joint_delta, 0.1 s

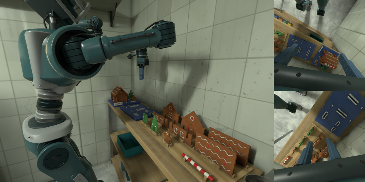R joints 106 34 -94 98 -76 92 -62, 455 -122 299, 0 0 -100, 80 60 0, 36. L joints -20 141 58 116 -38 88 -120, 308 159 446, 0 0 -100, 0 100 0, 110. Torso joints 452. Base. Camera -101 -682 385, 66 72 -22, 74 -68 0

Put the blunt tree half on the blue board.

R500525493527496493585500 B500500500
